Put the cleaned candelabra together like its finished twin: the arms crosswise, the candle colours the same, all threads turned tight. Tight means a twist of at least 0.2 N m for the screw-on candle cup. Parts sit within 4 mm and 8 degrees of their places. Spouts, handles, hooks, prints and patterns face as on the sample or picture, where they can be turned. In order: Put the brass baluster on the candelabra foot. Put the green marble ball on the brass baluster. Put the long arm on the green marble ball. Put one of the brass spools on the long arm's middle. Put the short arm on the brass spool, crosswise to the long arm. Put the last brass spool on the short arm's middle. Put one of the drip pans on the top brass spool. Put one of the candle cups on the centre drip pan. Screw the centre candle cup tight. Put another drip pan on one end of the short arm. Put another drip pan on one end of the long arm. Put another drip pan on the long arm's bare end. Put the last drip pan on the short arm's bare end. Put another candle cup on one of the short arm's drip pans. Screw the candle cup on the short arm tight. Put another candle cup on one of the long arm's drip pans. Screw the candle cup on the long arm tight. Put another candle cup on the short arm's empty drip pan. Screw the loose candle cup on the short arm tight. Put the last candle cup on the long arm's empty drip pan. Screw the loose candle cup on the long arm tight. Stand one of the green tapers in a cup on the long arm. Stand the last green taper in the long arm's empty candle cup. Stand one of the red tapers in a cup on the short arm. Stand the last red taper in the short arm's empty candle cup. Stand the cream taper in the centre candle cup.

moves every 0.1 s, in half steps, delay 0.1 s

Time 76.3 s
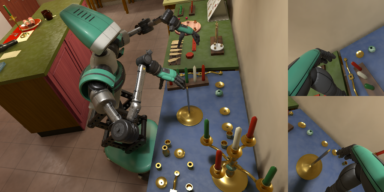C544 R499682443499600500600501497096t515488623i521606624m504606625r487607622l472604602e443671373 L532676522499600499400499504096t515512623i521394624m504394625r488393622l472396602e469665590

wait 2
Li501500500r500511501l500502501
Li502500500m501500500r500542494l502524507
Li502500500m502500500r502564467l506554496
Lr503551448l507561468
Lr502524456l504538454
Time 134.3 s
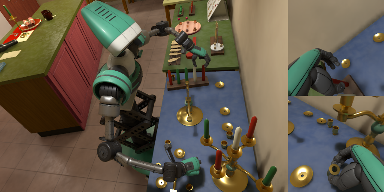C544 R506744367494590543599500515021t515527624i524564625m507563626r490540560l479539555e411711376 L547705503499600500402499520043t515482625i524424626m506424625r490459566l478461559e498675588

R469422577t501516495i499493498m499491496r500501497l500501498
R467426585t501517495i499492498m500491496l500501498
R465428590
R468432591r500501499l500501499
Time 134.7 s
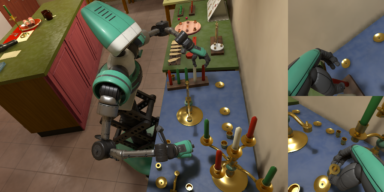C544 R500729382494590542599500514021t515528624i524564625m506563625r490541557l479540552e404710378 L547705503499600500402499520043t515482625i524424626m506424625r490459566l478461559e498675588

R472432594l500501499
R479432595
R489428596r499502499
R501428593500498502500
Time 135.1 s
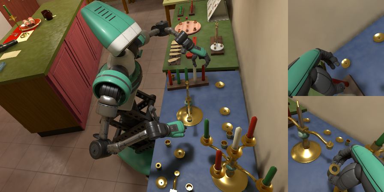C544 R496715401494590542599499514021t515528624i524564625m506563625r490541557l478541551e400710380 L547705503499600500402499520043t515482625i524424626m506424625r490459566l478461559e498675588

R511428592
R522430589
R532428588
R537434579e573400432
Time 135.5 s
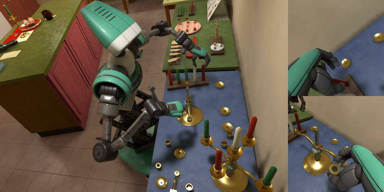C544 R499701419493591542599501515021t515528624i524564625m506563625r490543556l478542551e409704371 L547705503499600500402499520043t515482625i524424626m506424625r490459566l478461559e498675588

R536446563e559394445
R533458549504502499500e555416466
R536458542504504499500e578474494
R546452551t500516496m500491496e620532523
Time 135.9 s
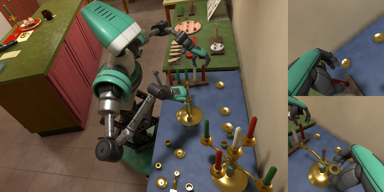C544 R506690432493590542599501515021t515528624i524564625m506563625r490543556l478542551e423684360 L547705503499600500402499520043t515482625i524424626m506424625r490459566l478461559e498675588

R555446565e646540545
R554458572e635522549
R546474565500500498500
R528488542
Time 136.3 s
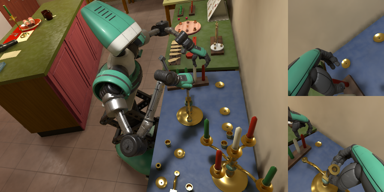C544 R516682445493590542599501515021t515527624i524563625m506563625r490543556l478542551e448689366 L547705503499600500402499520043t515482625i524424626m506424625r490459566l478461559e498675588

R511494516
hold
hold
hold
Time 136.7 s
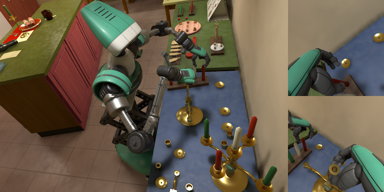C544 R518681448493590542599500515021t515527624i524563625m506563625r490543556l478542551e456689370 L547704503499600500402499520043t515482625i524424626m506424625r490459566l478461559e498675588

R504510499493500497500
R508520499487500496500
R506524499489500496500
R502524500
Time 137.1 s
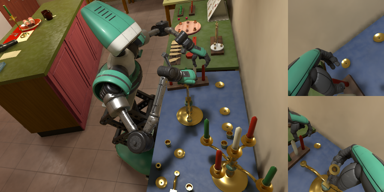C544 R520684448495593538599499515021t514527624i524563625m506563625r490543556l478542551e456689370 L547705503499600500402499520043t515482625i524424626m506424625r490459566l478461559e498675588

R500534500498500500500
R500546500
R500564500
R500576500
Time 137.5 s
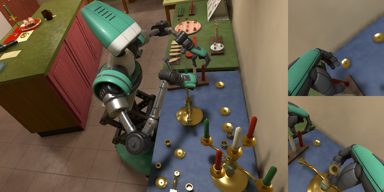C544 R520691448495593536599499515021t514527624i524563625m506563625r490543556l478542551e453691369 L547705503499600500402499520043t515482625i524424626m506424625r490459566l478461559e498675588

R500576500t502517495i499494498m499491496
R500568500
R500554500
R500538498
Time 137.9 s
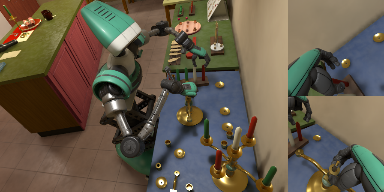C544 R520706448495593536599500515020t515527624i524564625m506563625r490543556l478542551e445696368 L547705503499600500402499520043t515482625i524424626m506424625r490459566l478461559e498675588

R500520498
hold
hold
hold
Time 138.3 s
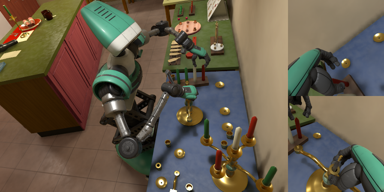C544 R520710448495593536599499515020t515527624i524564625m506562625r490543556l478542551e443697368 L547705503499600500402499520043t515482625i524424626m506424625r490459566l478461559e498675588

hold
Rt501513497i499495499m500493498
Rt500504499i500498499m500498499
Rt500499500i500501500m500501500
R500494500t500499500i500501500m500501500
R500480500t500499500i500502500m500502500
R498462498500502500500t500498500i500503500m500502500
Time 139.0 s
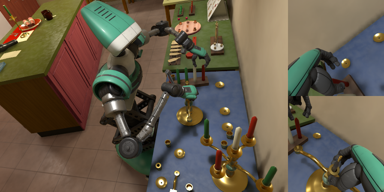C544 R520710448495593536599499515024t515525625i524565625m506564625r490543556l478542551e443697368 L547705503499600500402499520043t515482625i524424626m506424625r490459566l478461559e498675588

R494438491498504498500t500495500i500506500m500507500r500499501l500499501
R490422479496506499500t500490500i500511500m500512500r500499502l501498503
R483422452492508499500t500492500m500511500r500498506l501498505
R475436427492510501500i500506500r500499504
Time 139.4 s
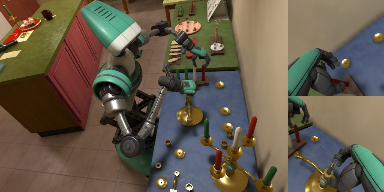C544 R519697445497594535599499512040t515519625i524574625m506573625r490542558l478540553e446693367 L547705503499600500402499520043t515482625i524424626m506424625r490459566l478461559e498675588

R467462408492510501500m501503500r500498504
R466486403492510501500r500498503l500500502
R471500418492508499500i500501500r500499503
R479506441l500500502
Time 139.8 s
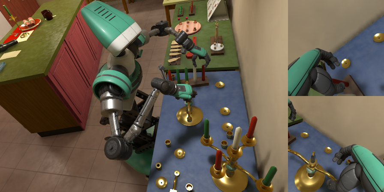C544 R512690426499596530600500504047t515515625i524577625m506578625r490539563l478539557e433683360 L547705503499600500402499520043t515482625i524424626m506424625r490459566l478461559e498675588

R484508454496502501500r500500502e433450490
R486508458494504501500r500501502l500500502e457496500
R482514444494504501500e468564516
R475522419494508499500l501500501e463608533
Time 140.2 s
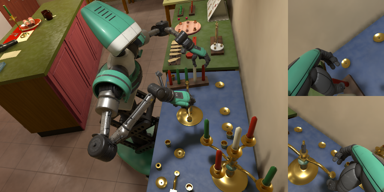C544 R509692417500596526600499501047t515515625i524578625m507578625r490540566l478539559e419674358 L547705503499600500402499520043t515482625i524424626m506424625r490459566l478461559e498675588

R469530398492510499500e451612545
R467536394490512502500e450592548
R467538398490510502500e451568545
R468542400490510502500
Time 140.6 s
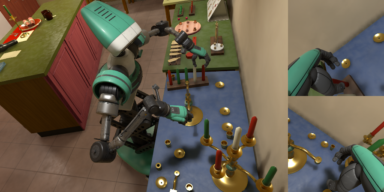C544 R503698397502598522600499494047t515515625i524578625m507578625r490540566l479539559e411695366 L547704503499600500402499520043t515482625i524424626m506424625r490459566l478461559e498675588

R470544400490510502500
R472544399490510502500
R470544402490510502500
R470546402490510502500
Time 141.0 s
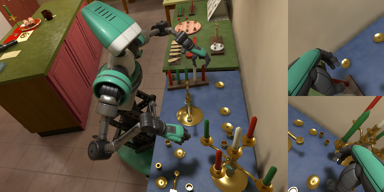C544 R496707377502599516599500488047t515515625i524578625m507578625r490540566l479539559e402705374 L547705503499600500402499520043t515482625i524424626m506424625r490459566l478461559e498675588

R470548404490510502500
R472550403492510501500
R473552405492512501500e477504518
R473556407490512502500
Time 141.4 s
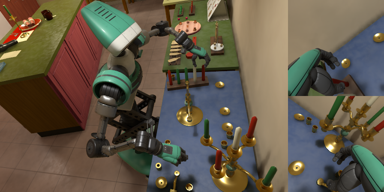C544 R490718357502599511598500481047t515515625i524578625m507578625r490540566l479539559e396709380 L547705503499600500402499520043t515482625i524424626m506424625r490459566l478461559e498675588

R474560411490510502500
R474568415490510502500
R479574431492510501500
R484578448492510501500
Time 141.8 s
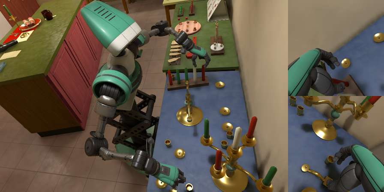C544 R484731340501600505596500474047t515515625i524578625m507578625r490540566l479539559e393709383 L547705503499600500402499520043t515482625i524424626m506424625r490459566l478461559e497675588

R490558469494506501500
R496530489
hold
hold
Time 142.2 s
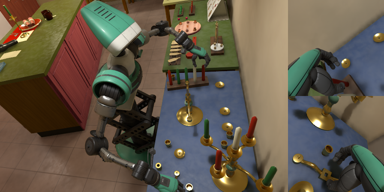C544 R482741334500600502596501471047t515515625i524578625m507578625r490540566l479539559e392711386 L547705503499600500402499520043t515482625i524424626m506424625r490459566l478461559e498675588

hold
R500498500
hold
hold
R502498500
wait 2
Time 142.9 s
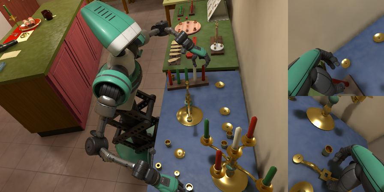C544 R482740334500600501596500471047t515515625i524578625m507578625r490540566l479539559e393711386 L547705503499600500402499520043t515482625i524424626m506424625r490459566l478461559e498675588

hold
R494526499500502502500t500504500i500497500m500497500
R492554499498504502500t500505500i500495500m500495500
R492568499t500505500
R498558498t500505500i500495500m500495500
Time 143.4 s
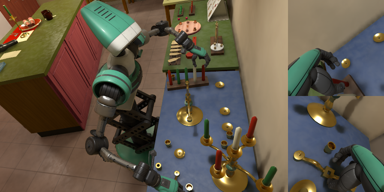C544 R481747334499600501595501469040t515519625i524574625m507574625r490540566l479539559e392712387 L547705503499600500402499520043t515482625i524424626m506424625r490459566l478461559e498675588

R500536500t500504500i500496500m500495500
Rt500504500i500496500m500495500
Rt500505500i500496500m500495500
Rt500505500i500496500m500495500
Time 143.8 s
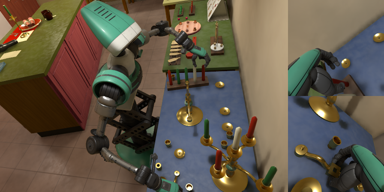C544 R481754334499600501595501469030t515523625i524569625m507569625r490540566l479539559e392714389 L547705503499600500402499520043t515482625i524424626m506424625r490459566l478461559e498675588

Rt500500499i500496500m499500500
Rt500504499i499499500m500498499
Rt501512497i499496499m500495498r500500498l500500498
Rt501520495i499493498m500491497r500500497
Rt502522494i499491497m499490496l501500497
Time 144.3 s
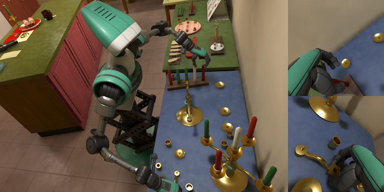C544 R481754335499600501595501469027t515525624i524567625m507567625r490540565l479539558e392714389 L547705503499600500402499520043t515482625i524424626m506424625r490459566l478461559e498675588

Rr500500497
Rr500500497l501500498
R500488500i499491498l500500498
R500470502r500500497l500500498
R503446514
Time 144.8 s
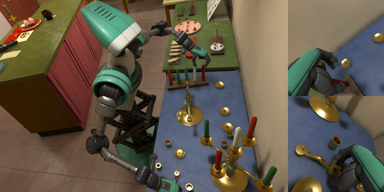C544 R481753335499600501595502469026t515526624i524567625m506567625r490540561l479539555e392714389 L547705503499600500402499520043t515482625i524424626m506424625r490459566l478461559e498675588

R508424533t501520494r500501497l500501498
R514412554
R521412571
R526418585500500502500r500501498l500501498
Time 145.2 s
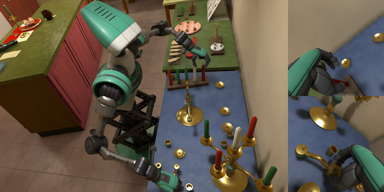C544 R482740340499600501595501469026t515526624i524567625m506567625r490541558l479540553e391712388 L547705503499600500402499520043t515482625i524424626m506424625r490459566l478461559e498675588

R527426593
R527432593500496500500
R526440589500488500500r499501499l500501499
R525448583500476500500
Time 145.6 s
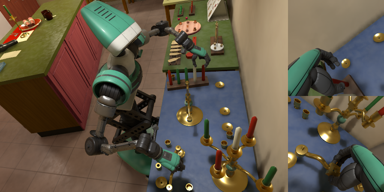C544 R488725357499600500595501469026t515526624i524567625m506567625r490541556l478541551e393711385 L547705503499600500402499520043t515482625i524424626m506424625r490459566l478461559e498675588

R522456575502466502500
R521458569502460500500
R518460568502458500500
R518462568500458500500
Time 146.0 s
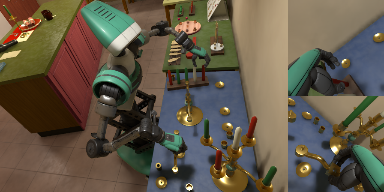C544 R493716372498600500599502489026t515526624i524567625m506567625r490542556l478542551e397708379 L547705503499600500402499520043t515482625i524424626m506424625r490459566l478461559e498675588

R518462568500458500500
R520462567502460500500
R520464567502460500500
R523464569502458500500
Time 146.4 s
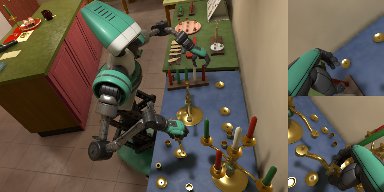C544 R497709386499600500598501518026t515526624i524567625m506567625r490542556l478542551e404703373 L547705503499600500402499520043t515482625i524424626m506424625r490459566l478461559e498675588

R521464569502458500500
R521464569502460500500
R521464569502460500500
R520466565502460500500
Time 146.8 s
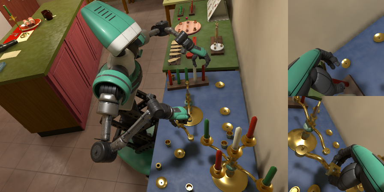C544 R502702400498600500589501545026t515526624i524567625m506567625r490542556l478542551e413693365 L547705503499600500402499520043t515482625i524424626m506424625r490459566l478461559e498675588

R519468560502464500500
R518470554502468498500e550456485
R520468555504466497500e576512504
R524466563504462499500e601546518
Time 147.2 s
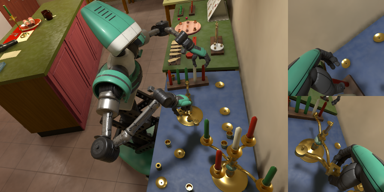C544 R506696412498600499575502566026t515526624i524567625m506567625r490542556l478542551e421679358 L547705503499600500402499520043t515482625i524424626m506424625r490459566l478461559e498675588

R525464569502460500500e613542528
R523466571502460498500e607522531
R521466571502460498500e600512537
R521466569502460498500e597504541
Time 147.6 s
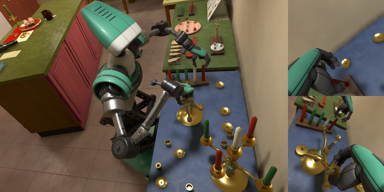C544 R511690426499600500554500584026t515526624i524567625m506567625r490542556l478542551e443686363 L547705503499600500402499520043t515482625i524424626m506424625r490459566l478461559e498675588

R521466571502460500500
R523472571502460500500
R523478569502460498500
R520486563502464498500
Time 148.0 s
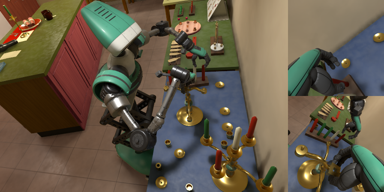C544 R515685440499600501528500596026t515526624i524567625m506567625r490542556l478542551e462687372 L547705503499600500402499520043t515482625i524424626m506424625r490459566l478461559e498675588

R511492541500476500500
hold
hold
hold
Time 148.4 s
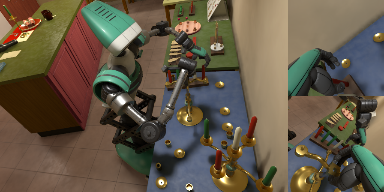C544 R519683449499600500510500599026t515526624i524567625m506567625r490542556l478542551e471686379 L547705503499600500402499520043t515482625i524424626m506424625r490459566l478461559e498675588

Rt500519494i499490497m500490497r500501500
R500500502
R502510502500498500500
R504520501500496502500
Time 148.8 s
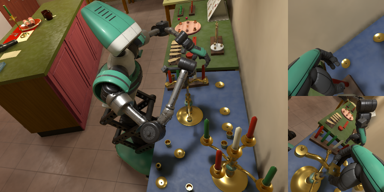C544 R518684449499600501510499599026t514526624i524567625m506567625r490543556l478542551e471686379 L547705503499600500402499520043t515482625i524424626m506424625r490459566l478461559e498675588

R502524502
R500524502
R500532500t503519494
R500544500
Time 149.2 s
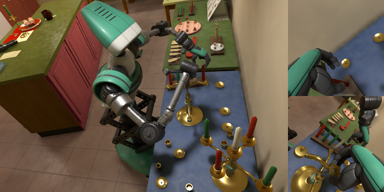C544 R519689449498600501509499600026t514526624i524567625m506568626r490543556l478542551e470689379 L547705503499600500402499520043t515482625i524424626m506424625r490459566l478461559e498675588

R498556500
R498560500
R500550500
R500536500
